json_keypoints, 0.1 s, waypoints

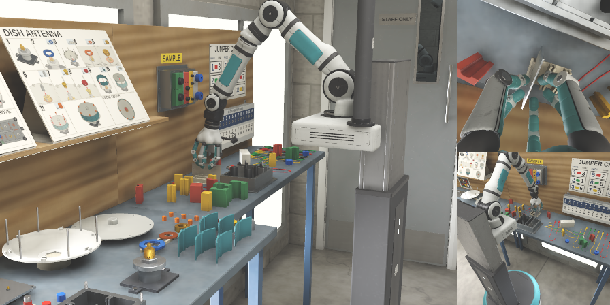R 599 32 66, 18 1 -98, 52 85 11, 35, tips 0 -26 146, 24 -8 147, 15 20 147, -15 21 147, -24 -8 146. Base. Camera -515 1938 540, 46 -87 -19, -88 -47 0
{"arm": {"points": [578.3, 30.1, 184.0, 585.0, 8.4, 62.9, 613.6, 55.4, 68.7], "thumb": [0.0, -25.8, 146.3], "index": [23.8, -7.8, 146.8], "middle": [15.0, 20.3, 146.9], "ring": [-15.4, 20.9, 147.0], "little": [-24.2, -8.1, 146.3]}, "base": [0.0, 0.0, 0.000]}

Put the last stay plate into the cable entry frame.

{"arm": {"points": [579.3, 28.9, 179.0, 585.5, 7.7, 57.8, 614.4, 55.1, 63.9], "index": [24.0, -7.8, 146.8], "middle": [15.2, 20.4, 146.9], "ring": [-15.3, 21.1, 147.0], "little": [-24.3, -8.0, 146.3]}, "base": [-0.6, -0.2, 0.000]}
